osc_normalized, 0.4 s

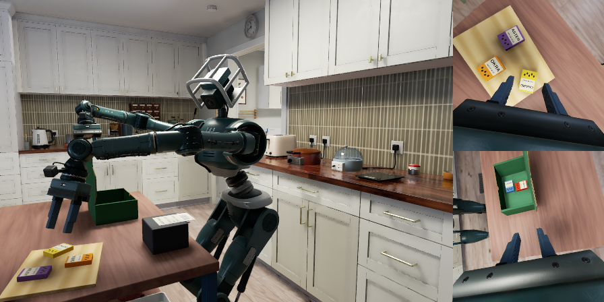R 560 -219 220, -1 47 -88, 100 1 -1, 35. L 701 309 80, 32 19 -93, 53 -85 1, 59. Base. Camera 717 1204 364, -50 -86 -11, -86 51 0

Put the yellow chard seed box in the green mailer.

[0.000, 0.000, 0.000, 0.000, 0.000, 0.000, 0.37, 0.005, -0.005, -0.067, 0.000, 0.000, 0.000, -0.07, 0.000, 0.000, 0.000]
